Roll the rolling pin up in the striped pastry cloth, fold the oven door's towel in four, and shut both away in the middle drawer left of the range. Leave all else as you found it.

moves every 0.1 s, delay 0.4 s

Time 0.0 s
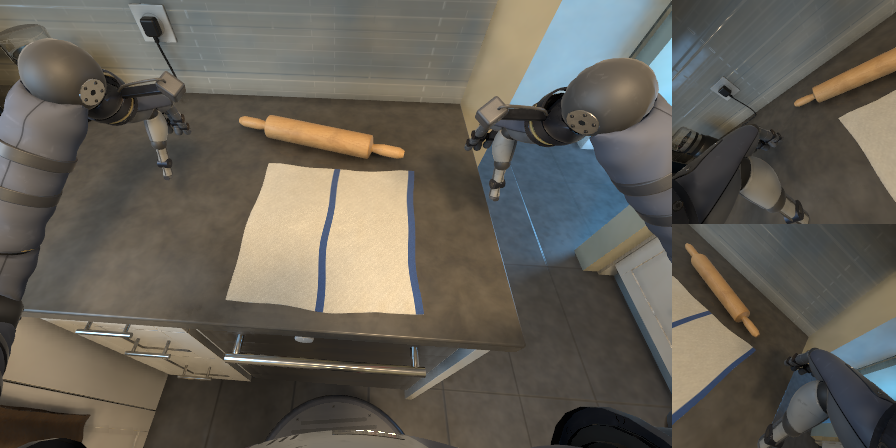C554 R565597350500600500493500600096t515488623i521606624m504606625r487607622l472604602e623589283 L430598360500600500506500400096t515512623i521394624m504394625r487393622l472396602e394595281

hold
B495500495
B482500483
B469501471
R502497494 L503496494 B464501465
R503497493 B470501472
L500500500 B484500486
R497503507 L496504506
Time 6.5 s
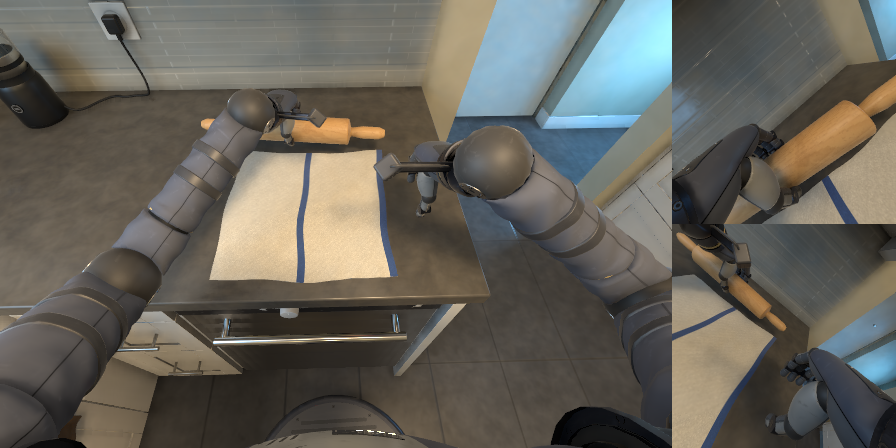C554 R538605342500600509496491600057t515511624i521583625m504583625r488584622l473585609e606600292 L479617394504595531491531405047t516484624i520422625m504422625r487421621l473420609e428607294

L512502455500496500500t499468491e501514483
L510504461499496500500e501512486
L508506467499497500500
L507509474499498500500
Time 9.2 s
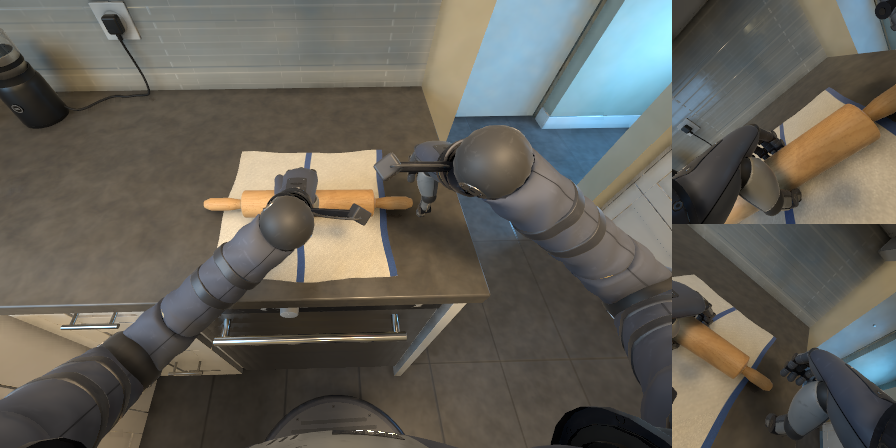C554 R538605342500600509496491600057t515511624i521583625m504583625r488584622l473585609e606600293 L490626353500595531503531405052t515487624i521421625m504420626r487419622l472419609e429623275

hold
Lt501499500i500501500
L499492499t501500500i500499500m500499500r500499500l500499500
L498476498i500499500
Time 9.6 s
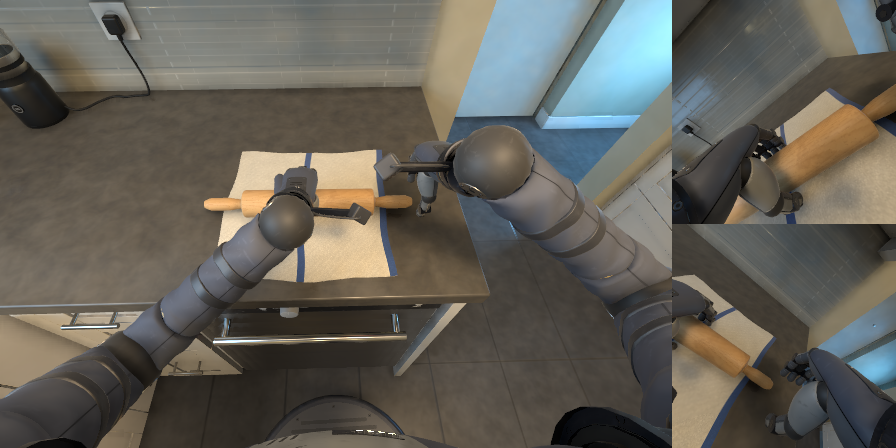C554 R538605342500600509496491600057t515511624i521583625m504583625r488584622l473585609e606600293 L490626353500595531503531405068t514495624i521412625m504412626r487411622l472410609e429623275

L493469493498500500500t500498500i500501500m500501500r500506500l500506500
L485474484495500501500t500490500i500506500m500503499e494492509
R498501498 L478480478493500501500t500497500i500503500m500503500r500501499l500502500e488494504
R495502496499500500500 L475486475492500500500t500494500i500503500m500502500r500501499l500499500e487497499
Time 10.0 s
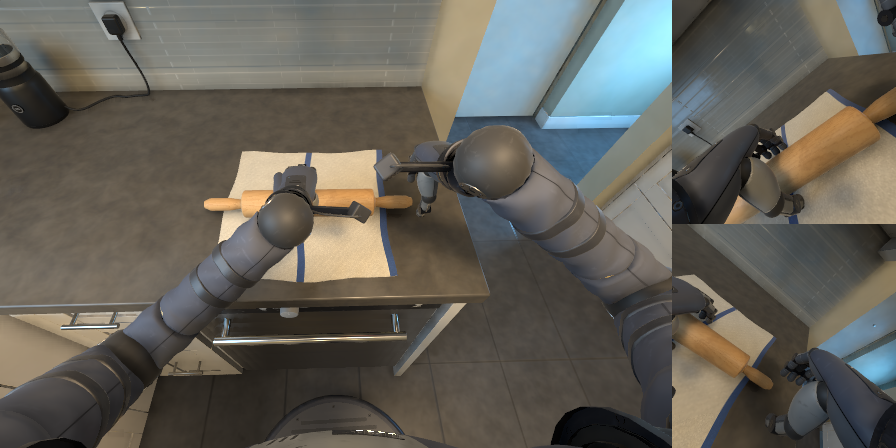C554 R538605342500600509496491600057t515511624i521583625m504583625r488584622l473585609e606600293 L489621353500595531503531405069t515495624i521411625m504412626r487411622l472409609e430622277

R490504493 L473492473491500500500t501483498i500509499m500506499e485499494
R485507490498500500500 L471498472490500500500t500497500i500502500m500501500r500501500
R479511486497500500500 L471503474490500500500t500505500m500501500
R475514483497500500500 L472506477491500500500
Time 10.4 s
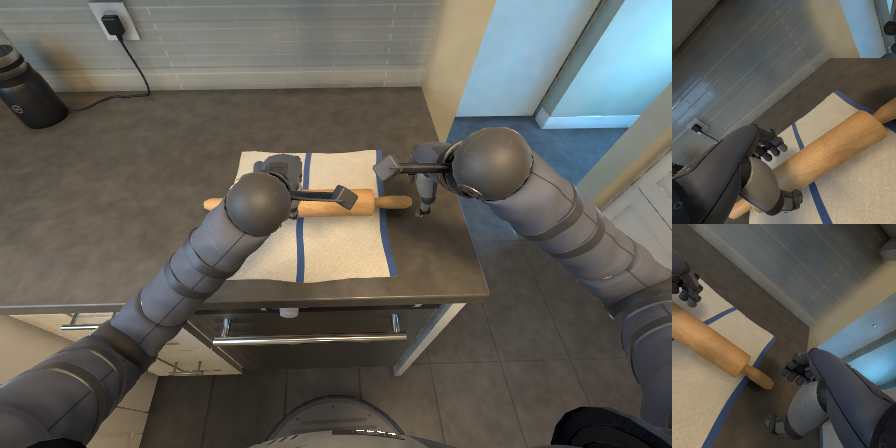C554 R538605341500600508496492600057t515511624i521583625m504583625r488584622l473585609e605601293 L481612344499597522503522403059t515489624i521415625m504415625r487415621l472414609e426620279

R472517480496500500500 L474510482492500500500
R470520478496500500500 L477514487492500500500
R473522481496500500500 L483516490494500500500
R481524487 L489518489496500500500
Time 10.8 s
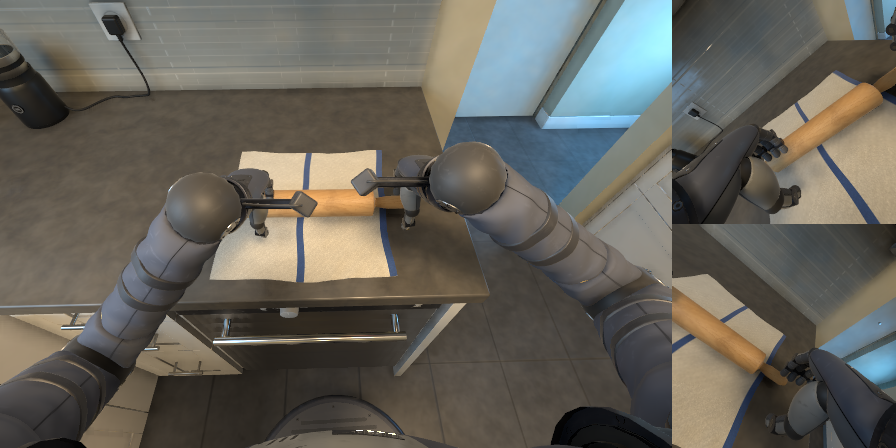C554 R529610335500600505496495600057t515511624i521583625m504583625r488584622l473585609e598605295 L469613332500600509503509400055t515487624i521418625m504417625r487416621l473414609e418620272

R490520492499500500500 L494516490
L498508495499500500500
R500502499
R500500501
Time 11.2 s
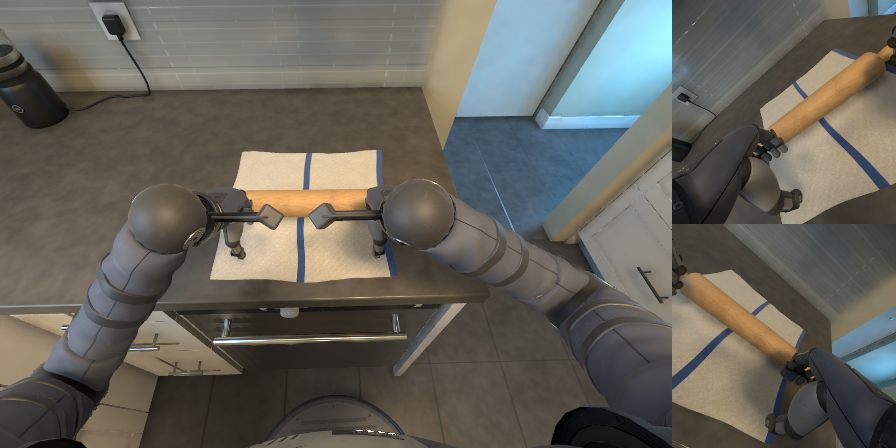C554 R519620327500600500496500600057t515511624i521583625m504583625r488584622l473585609e590611294 L462620326500600500503500400056t515489624i521418625m504417625r487416621l473414609e412622264

Re501497503
hold
hold
R500510499 L500509499
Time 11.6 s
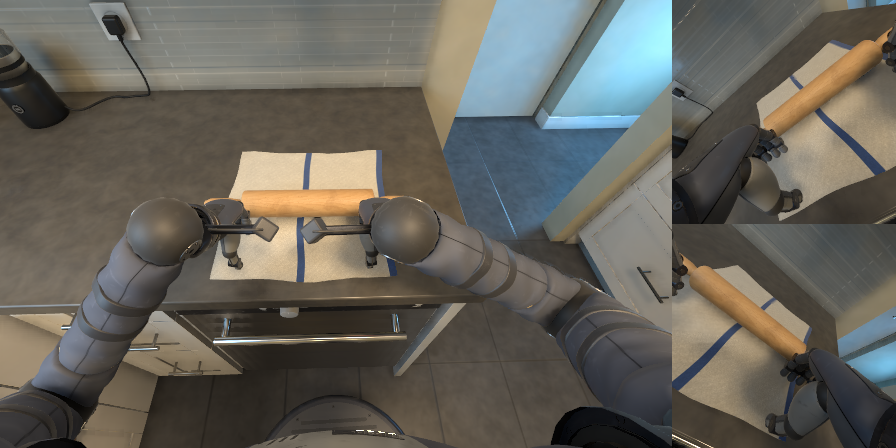C554 R518622326500600499496501600057t515511624i521583625m504583625r488584622l473585609e589612293 L461622325501600499503499400056t515489624i521418625m504417625r487416621l473414609e411622261

R500519499 L500519498
R501520499 L500520498
R500515499 L500515499
R500508500 L500508500
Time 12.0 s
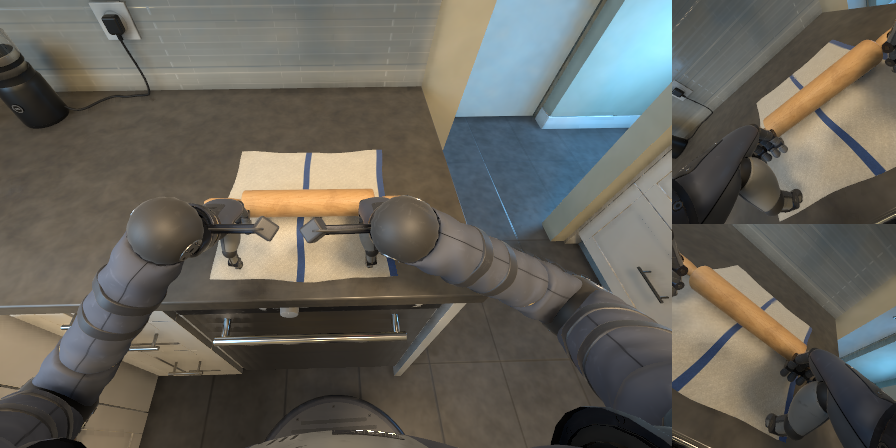C554 R517623326500600499496501600057t515511624i521583625m504583625r488584622l473585609e590612293 L461623325500600499503499400056t515489624i521418625m504417625r487416621l473414609e411622260

L500503500
hold
Rm500501500 Li500499500
Rt500505500i500495500m500496500r500496500l500496500 Lt500496500i500504500m500504500r500504500l500504500
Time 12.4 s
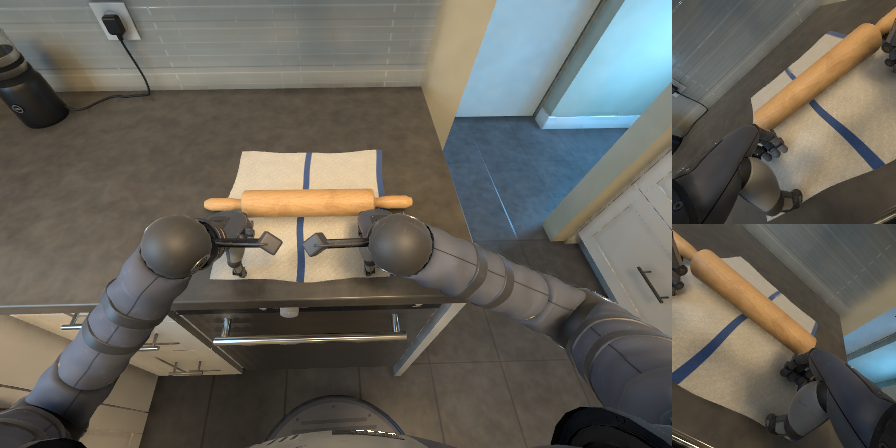C554 R518630326500600500496500600057t515511624i521583625m504583625r488584622l473585609e592613290 L461629325501600499503499400056t515489624i521418625m504417625r487416621l473414609e409623255

R500503501m500495500r500495500l500495500 L500503501t500495500i500505500r500505500l500505500
R500503503t500505500i500495500r500495500l500495500 L500504502m500505500r500505500l500505500
R500503503t500505500i500495500m500495500r500495500l500495500 L500504503t500496500i500505500m500504500r500505500l500505500
R500504503i500495500m500495500r500495500l500495500 L500504503t500496500i500505500m500504500r500505500l500505500
R500504504t500504500i500495500r500495500l500495500 L500504503i500505500m500504500r500505500l500505500
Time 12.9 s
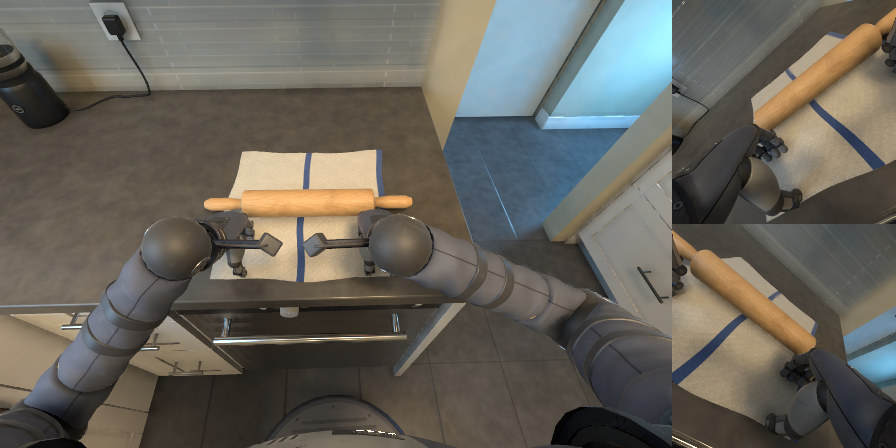C554 R518630327500600500496500600053t515513624i521580625m504580625r488580622l473582609e592613290 L461629325501600500503500400052t515486624i521419625m504420625r487419621l473418609e409623255

R500504504t500505500i500495500m500495500r500495500l500495500 L500504503t500496500i500505500m500504500r500505500l500505500
R500504504i500495500m500496500r500495500l500495500 L500504504t500496500i500505500m500504500r500505500l500505500
R500504504t500505500i500495500m500496500r500495500l500495500 L499505504t500496500m500504500r500505500l500505500
R500504504t500505500i500496500m500496500r500495500l500495500 L499505503t500496500i501504500m500504500r500505500l500505500
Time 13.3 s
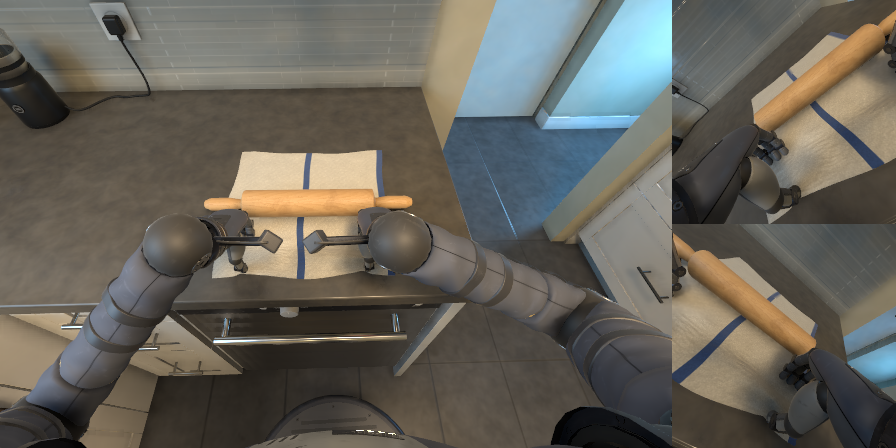C554 R517630328500600500496500600045t515515624i521576625m504575625r488574622l473575609e592613290 L461629326501600500503500400044t515483624i521424625m504424625r487426621l473424609e410623256

R500504504t500505500i500496500m500496500r500495500l500495500 L500504503t500495500i500504500m500504500r500505500l500505500
R500504504t500506500i500496500m500496500r500495500l500495500 L500504504i500504500m500504500r500505500l500505500
R500504504t500506500i500496500m500496500r500495500l500495500 L500505504t500495500i500504500m500504500r500505500l500505500
R501504504t500506500i500496500m500496500r500495500l500495500 L500505504t500495500i500504500m500504500r500505500l500505500
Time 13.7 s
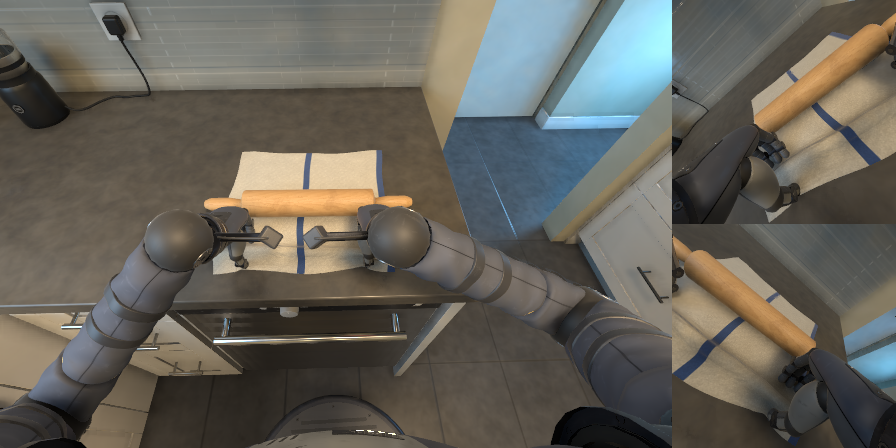C554 R517630330500600500496500600037t515518624i521570625m504570625r488568622l472569609e591613291 L461629328501600500503500400037t515480624i521428625m504429625r487432621l473430609e410623257

R501504504t500506500i500496500m500496500r500494500l500495500 L500505504t500495500i500504501m500504501r500505500l500505500
R500504505t500507500i500495500m500495500r500494500l500495500 L500505504t500494500m500504501r500505500l500505500
R500504505t500507500i500495500m500495500r500494500l500495500 L500505504t500494500i500504500m500505500r500505500l500505500
R500504504t500507499i500495500m500495500r500494500l500495500 L500505504t500494500i500505500m500505500r500505500l500505500
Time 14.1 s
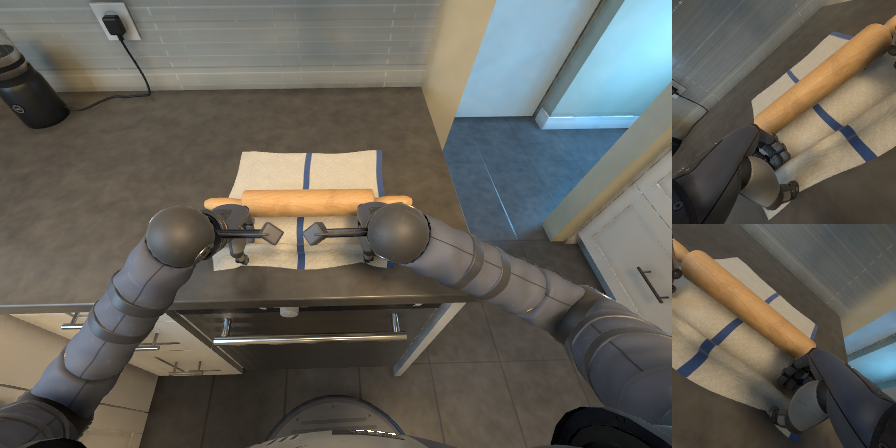C554 R517629331499600500496500600028t515523625i521566625m504565625r488561622l472563609e591613291 L461629329501600499503499400028t515476625i521433625m504434625r487438621l473437609e410623259

R500504504t500507499i500495500m500495500r500494500l500495500 L500505504t500494500i500505500m500505500r500505500l500505500
R500504505t500507500i500495500m500495500r500494500l500495500 L499505504t500494500i500505500m500505500r500505500l500505500
R500504504i500495500m500495500r500495499l500494500 L499505503t500494500i500505500m500505500r500505500l500505500
Rt500505500i500495500m500495500 L500505502t500494500i500505500m500505500r500505500l500505500
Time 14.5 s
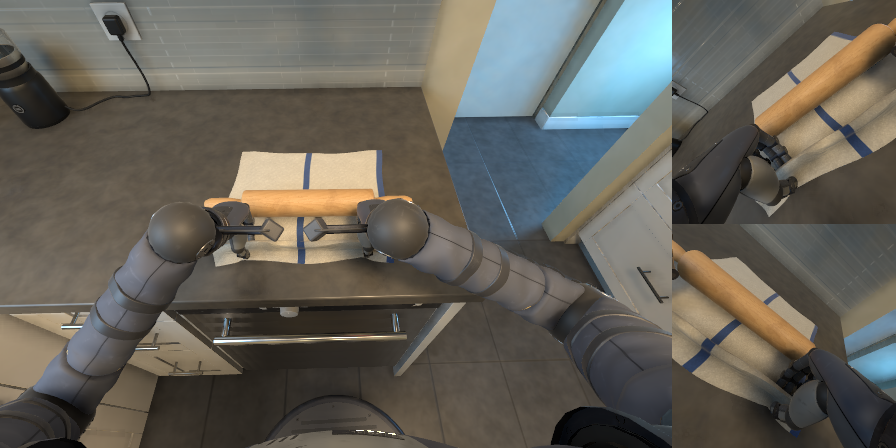C554 R517629332500600499496501600016t515529625i521560625m504559625r488554622l472556609e591612292 L461629331501600500503499400016t515470625i521439625m504440625r487445622l473443609e411623259

Rt500506500i500495500m500495500 Lt500494500i500505500m500505500
Rt500506500i500494500m500495500 Lt500494500i500505500m500505500
Ri500494499m500495500 Li500506499m500506500
Rt501511497i500493498m500496499 Lt500494498i500503499m500502499
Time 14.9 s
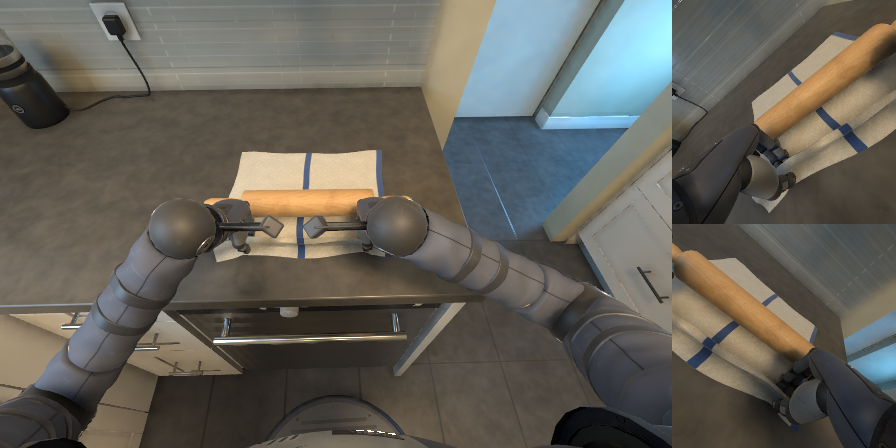C554 R517629333500600500496500600003t515535625i521554626m504553625r488547621l472549609e591612292 L461629332501600499503499400003t515464625i521445626m504446625r487451622l473449610e411623260

Rt502524491i499487495m501492496 Lt501481493i499511496m501505497
Rt504536483i498481491m501490494 Lt503468486i499516493m501508495
R501499502t504537482i497480491m501489494 L500499501t504462482i498520491m501510495
R500489504 L500490503i497519491
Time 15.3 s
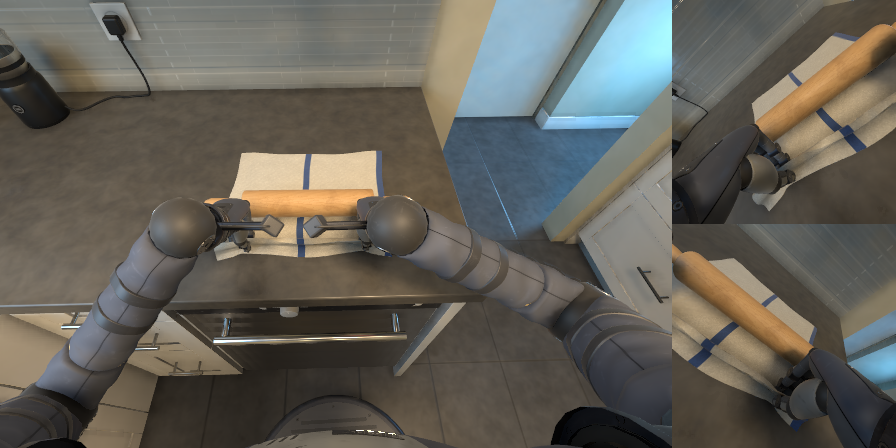C554 R517629334499600500496500600000t515536626i521551626m504550627r488547621l472549609e591612292 L461629332501600500503500400000t515463626i521448626m504450626r487453622l473451609e411623260

R500480506 L500481505t503463482
R500476505500500499500t504536482i496479490m502491495 L500476505501500501500m500509495
R500482502 L500482503
L500492501
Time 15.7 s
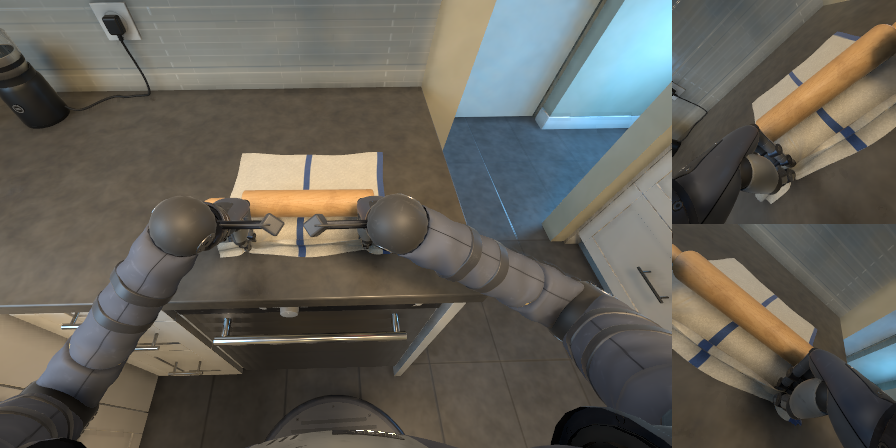C554 R517627334500600499496501600000t516539625i523551626m503547625r488547621l472549609e591612292 L461627332500600499503499400000t515460625i523448626m505451625r487453622l473451609e412622261

R500499500
Li498522490m503508496
R500500500
hold
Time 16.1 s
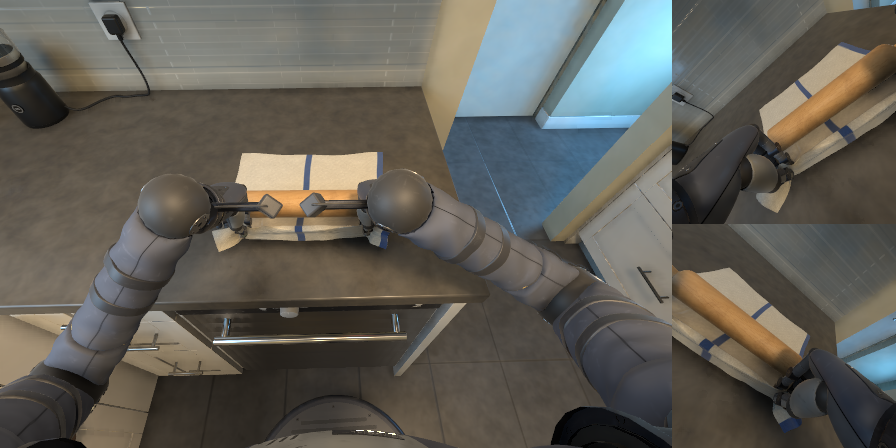C554 R517620335501600499496501600000t516540625i522552626m502547625r488547621l472549609e588609296 L461620333500600500503500400000t514459625i521446627m502452625r487453622l473451609e413621267

Lm501509495
L499501500
hold
hold
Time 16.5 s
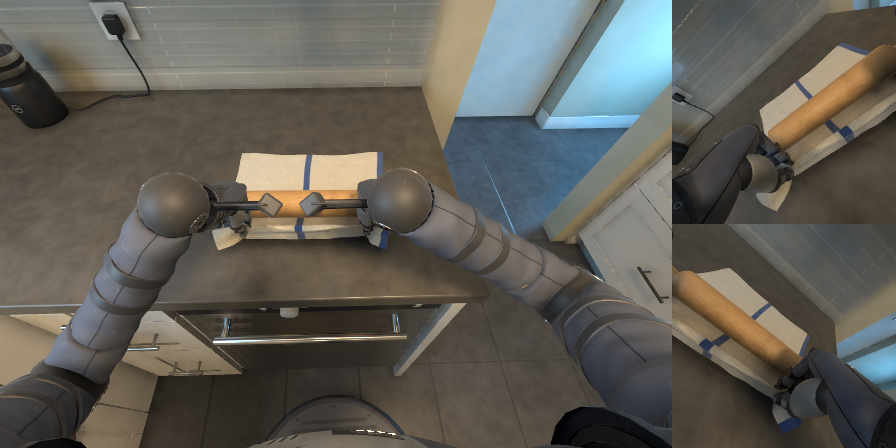C554 R517620335501600499496501600000t516540625i522552626m502547625r488547621l472549609e588609296 L461620333500600500503500400000t515459625i521446627m504451625r487453622l473451609e413621267

hold
R500499501 L500499501
R500492507 L500491507
R500485514 L500483514501499500500
R500484521502501500500 L500482520502499500500
R500487526503500500500 L499486524502500500500
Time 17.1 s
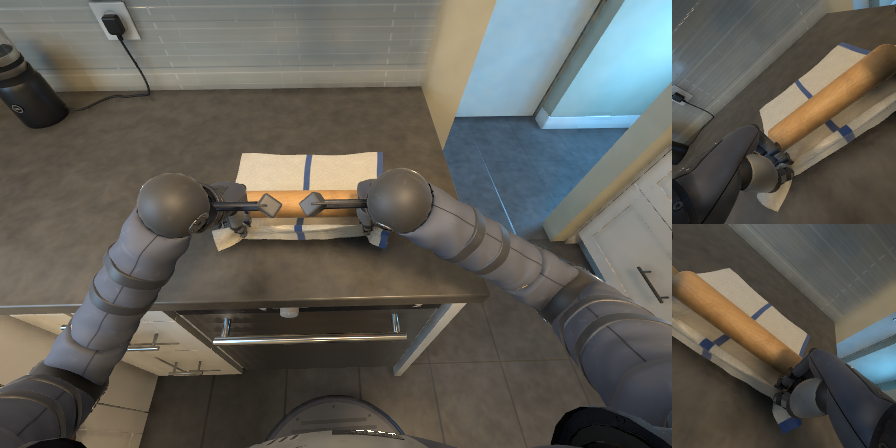C554 R517620335501600499496501600000t516540625i522552626m502547625r488547621l472549609e588609296 L461621333500600500503500400000t515459625i521446627m505451625r487453622l473451609e413621267

R499489528503500500500 L499489528503500500500
R499492529502500500500 L499492529503500500500
R500496530503500500500e500490508 L499496530503500500500
R500500530 L499499530503500500500
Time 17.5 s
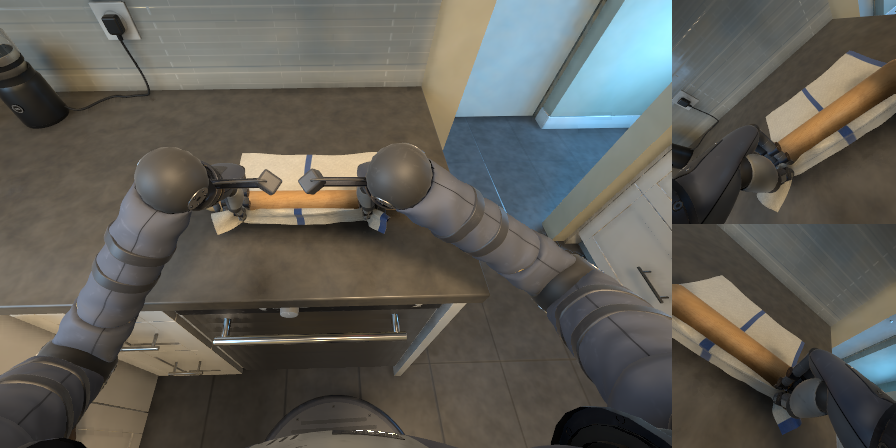C554 R517614344501600501497499600000t516540625i522552626m502547625r488547621l472549609e586606301 L460614341500600502504502400000t515459625i521446627m505451625r487453622l473451609e415617275

R500503529502500501500 L500503529503500500500
R500506527502500501500 L499506527
R500508525503500500500 L499507525502500500500
R500509524 L499509523
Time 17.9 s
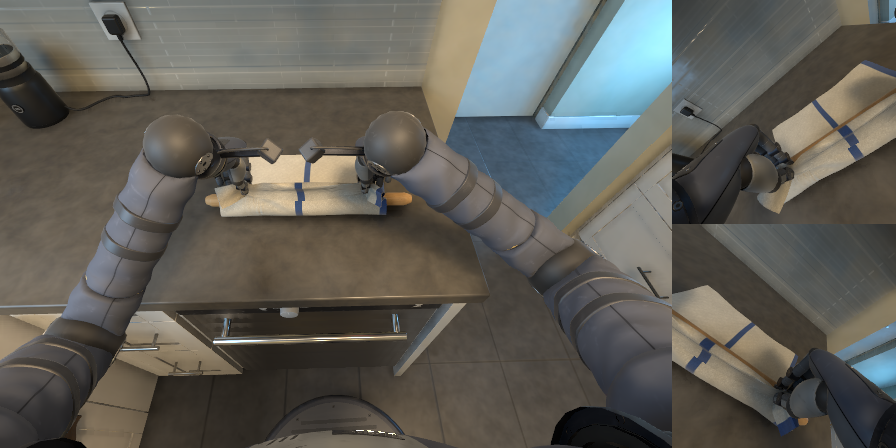C554 R516612357501600505497495600000t516540625i522552626m502547625r488547621l472549609e585602305 L460612355499600505504505400000t515459625i521446627m505451625r487453622l473451609e417614281

R500511521 L500511521
R500511518t504534483 L500511518t504466483
R500508511t502524489i498487494m502497497r500505501l499505501 L499507512501500500500t503477489i499514494m500503497r500495501l498495500
R500504505t500503497i499503499m501510500r499512501l499514501 L499505505t501498497i500497499m499491500r500490500l498489501
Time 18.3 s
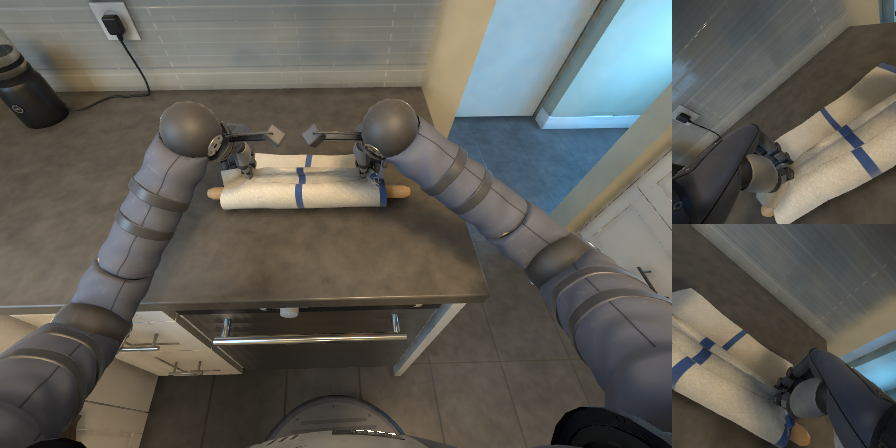C554 R516615368501600507497493600000t516540625i522552626m502547625r488547621l472549609e583601306 L459615366499600508504508400000t515459625i521446627m505451625r487453622l473451609e419613285

R500502503t499487499i499513500m501515500r499522502l501520500 L499503502t500514500i499489499m499483501r499482500l499482501
R500501503t499483500i499515499m501518501r500516501l501515499 L500502502t499518500i499486499m500487500r500486500l502488500
R500500503t500484501i499513499m501513500r501508499l501507499 L500500503t499517501i499488499m500489500r501492500l501491499
R500500503t500488501i499505499m501506500r501502499l500503499 L500499503t500512501i500495500m500495500r501495500l501494499
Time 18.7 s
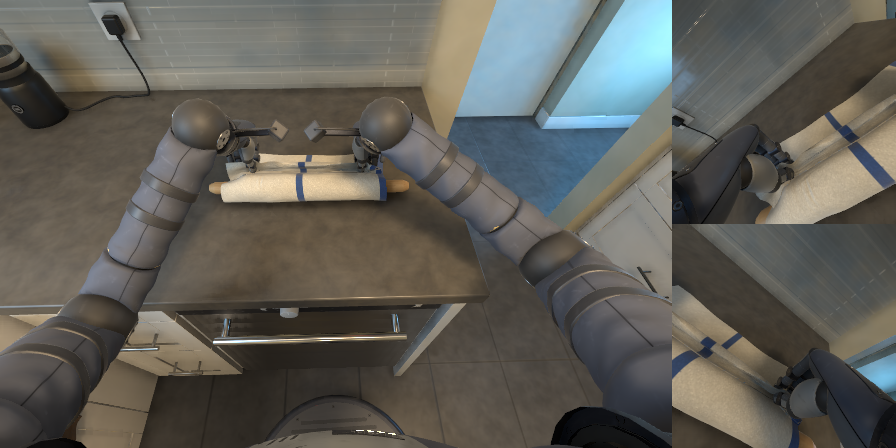C554 R516619374500600507497493600000t516541624i523554626m503550625r487552622l471554610e582601306 L459618372499600508503508400000t515458624i522445627m504448625r487448622l471446610e420612286

R500497503501500500500t500491501m500501500r500501499 L500496503501500500500t500509500m500498500
R500492502502500500500t500492501 L500491503502500500500t500507500i500501500l500498500
R502487500504500500500 L502486501504500500500
R505483498505500500500t500495500i500506500m500506500r500506500l500506500 L504483497505500500500t500498501i500501500
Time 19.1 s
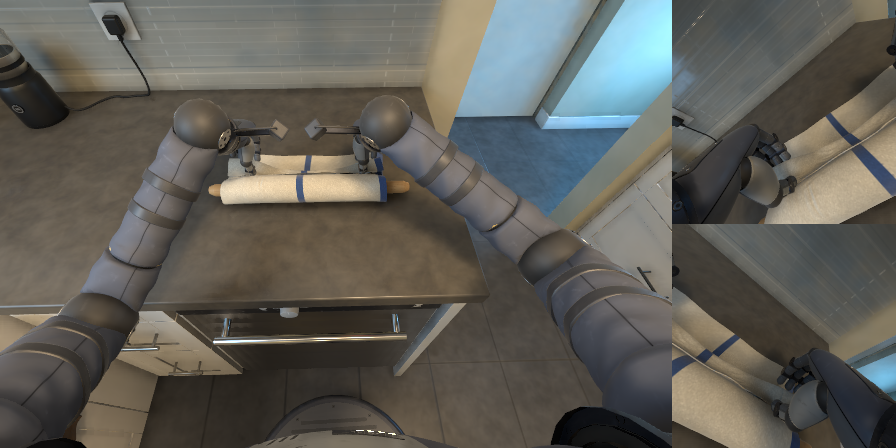C554 R516618375500600508497492600026t515527623i521568625m504568625r488568622l472569609e581600307 L459618373499600508504508400027t515473624i521431625m504432625r488434622l473431609e421612287

R509481492505500500500t500492500i500512501m500513500r500511500l501511500 L509482490506500500500t500495501
R513480487506500500500t500494500m500511500r500511500l501509500e518496496 L512483484506500500500
R518483481507500500500i500506500l501506500 L517485477507500500500
R523485476507500501500l500503500 L521488470508500500500
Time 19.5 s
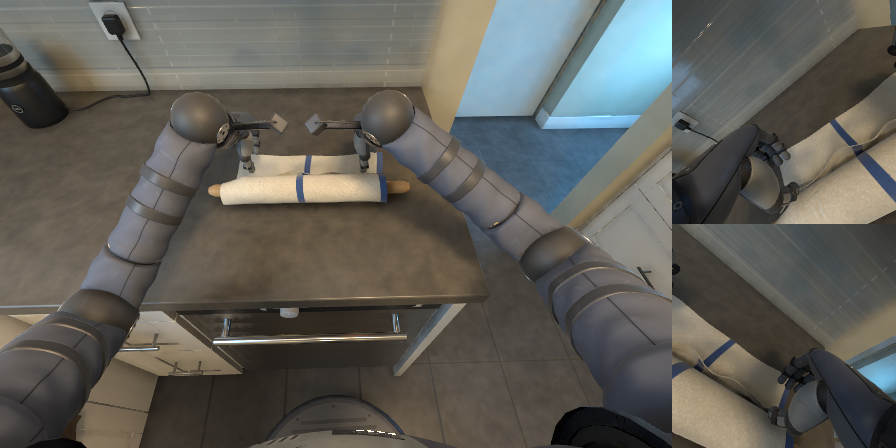C554 R517613376500599513497487599035t515519624i521570625m504569625r487570622l472572609e582599307 L460613374499599513504513401032t515479624i521432625m504432625r488432622l473429609e421611287

R529490470506500501500 L526493464508500500500
R532493466506500500500 L528497459508500500500e505513485
R534496464507500500500 L530499457508500501500
R532497465507500500500 L528500459508500501500
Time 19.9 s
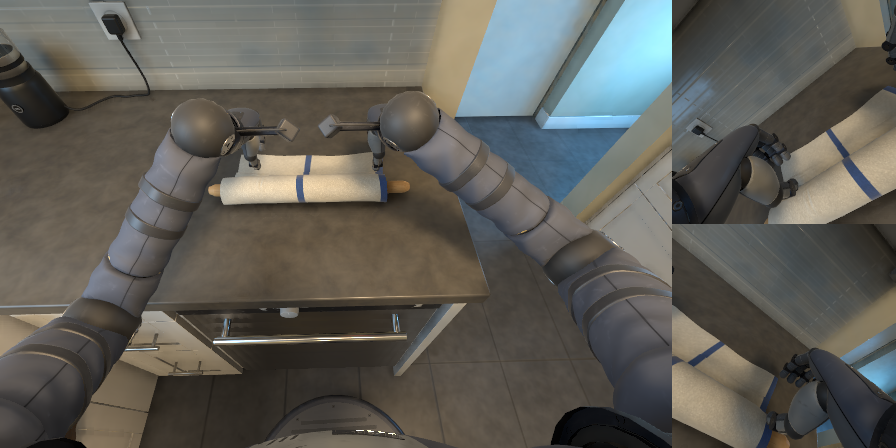C554 R524606369500597522497478597052t515513624i521580625m504580625r487581622l473582609e592599303 L467606364499597524504524403028t515474625i521432626m504432625r488432622l473429609e422614284

R520498478 L518501474
R506499493
hold
L498501503
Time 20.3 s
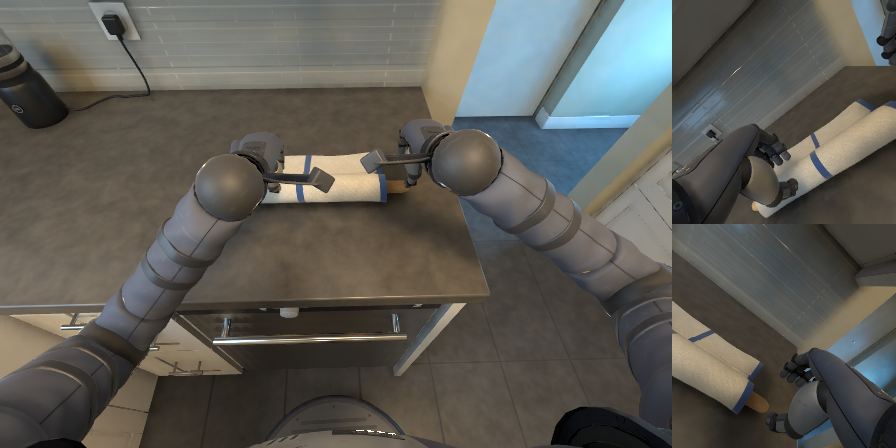C554 R539603354499594533497467594052t515513624i521580625m504580625r487581622l473582609e609600290 L479605347498593536504536407027t515474625i521432626m504432625r488432622l473429609e425620278

hold
hold
R501500499 L501499499
R501500499 L501499499
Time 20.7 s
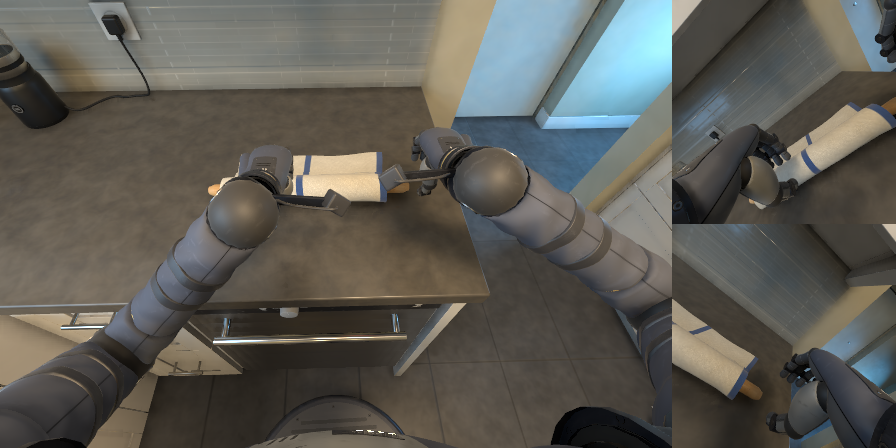C554 R540603352499594533497467594052t515513624i521580625m504580625r487581622l473582609e612599288 L481605345499593537504537407027t515474625i521432626m504432625r488432622l473429609e427621277

hold
hold
Li500499500
Lt515493500i501487501m500495502r500499500
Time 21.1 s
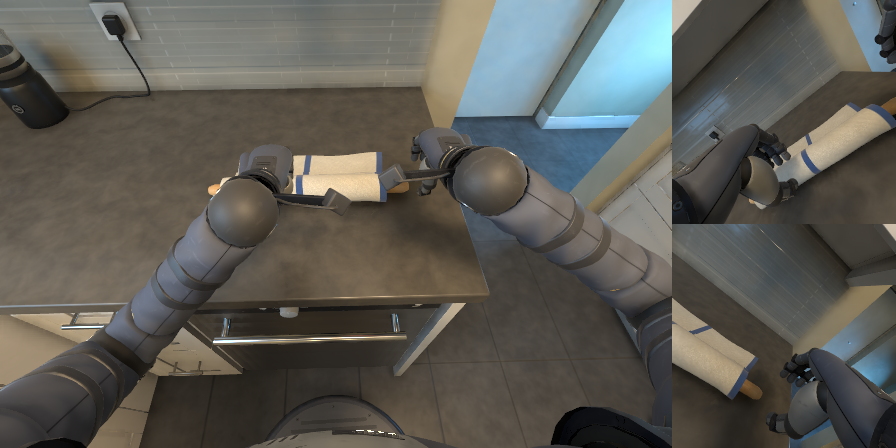C554 R541603352499594533497467594052t515513624i521580625m504580625r487581622l473582609e611599288 L481605345498593537503537407027t515474625i521432626m504432625r488432622l473429609e427621277

Lt540476492i502464497m500478504r499488502l498496500
Lt549457476i504445486m500445498r497459499l495485499
Lt534444461i505443474m500433484r496442488l490462488
L500500500t501443456i503465478m501449479r496442474l490458481
Lt486463471i502483485m501475484l494471482
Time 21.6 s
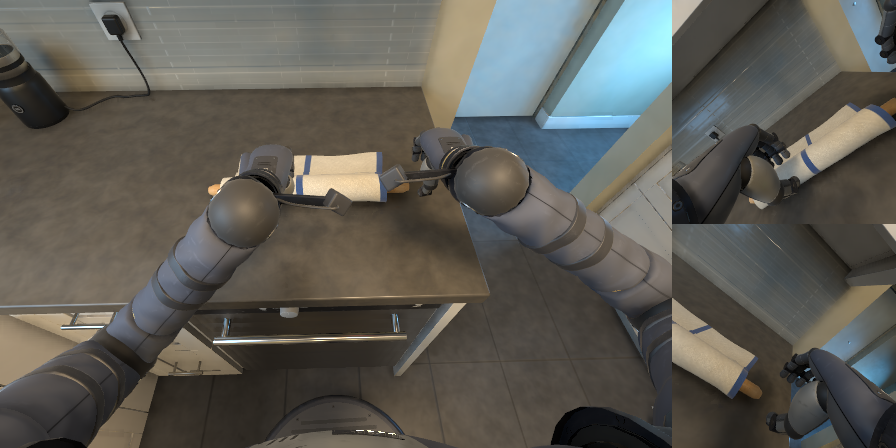C554 R541603352499594533497467594052t515513624i521580625m504580625r487581622l473582609e611599288 L481605345498593537503537407032t534467624i522416626m504424628r487428623l472428609e427621277

Lt487485490i501494493m500489491l498488489
Lt493497499i500496496m500492492r500495495
L500503499501500500500t498499500m500494494r500498498l499495495
L502518497503500500500
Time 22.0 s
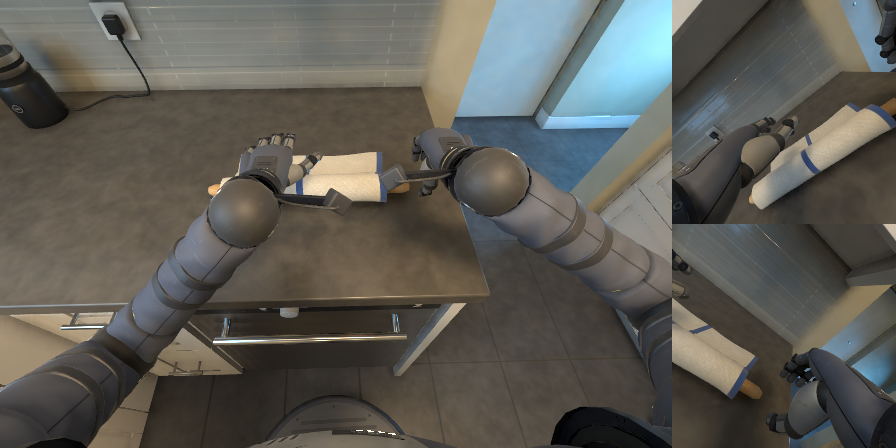C554 R541603352499594533497467594052t515513624i521580625m504580625r487581622l473582609e611599288 L481605345498593537503537407027t562400575i526360601m505355610r483360602l461384593e427621277

L503534494505500500500
L503540492505500500500i500500499
L503537493505500500500e486508472
L503534495504500500500i500500499l500500499
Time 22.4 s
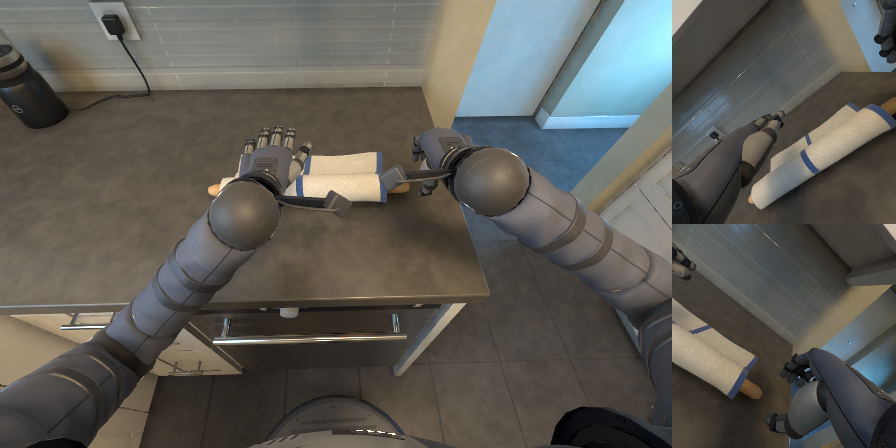C554 R541603352499594533497467594052t515513624i521580625m504580625r487581622l473582609e611599288 L482608345498592539503539408030t556396574i526356597m504347602r482355597l460377586e426622274

L502531496503500500500
L501526497502500500500i500500501l500500499
L501519498
L500510499l500500501
